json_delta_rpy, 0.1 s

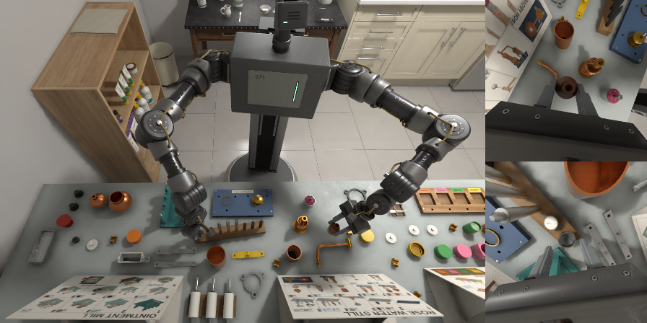R 610 -248 86, 0 0 -100, 96 -27 0, 52. L 558 275 147, 19 -46 -87, -93 -37 -1, 37. Base. Camera 911 -43 1090, -54 -6 -84, -12 99 1

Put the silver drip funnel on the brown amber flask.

{"left": {"position": {"x": -6.4, "y": -23.5, "z": 3.9}, "grip": 0.25}}
